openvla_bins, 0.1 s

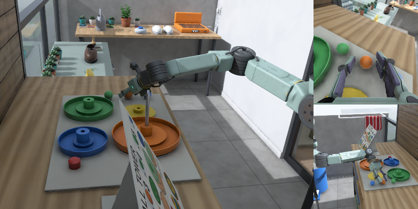R -116 -52 1285, -48 24 84, 77 -35 54, 56. Base. Camera 543, 6 -91 -42

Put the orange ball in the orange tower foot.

128 128 128 128 128 128 120 128 128 128
